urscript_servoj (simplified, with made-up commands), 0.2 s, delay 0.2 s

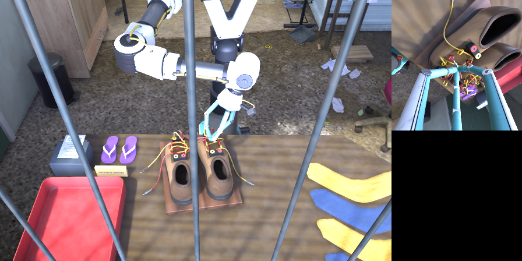R joints 82 33 -90 103 -111 106 -40, 474 -150 930, 9 -38 -92, 33 -86 38, 1, tips 0 -5 199, 8 5 199, -6 2 199. Torso joints 403. Base. Camera 1298 -305 1835, -69 8 -72, 14 99 -2
servoj([1.4284, 0.5677, -1.5719, 1.8033, -1.9384, 1.8581, -0.7062])
rq_move(254)
set_thumb([0.000, -0.005, 0.199])
set_index([0.008, 0.005, 0.199])
set_middle([-0.006, 0.002, 0.199])
set_torso([0.403])
set_base([0.000, 0.000, 0.0000])

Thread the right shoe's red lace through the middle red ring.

servoj([1.4761, 0.5446, -1.6558, 1.7846, -1.9084, 1.7912, -0.7199])
rq_move(255)
set_thumb([0.000, 0.001, 0.197])
set_index([-0.001, 0.000, 0.196])
set_middle([0.002, -0.001, 0.196])
set_base([0.000, 0.000, 0.0001])
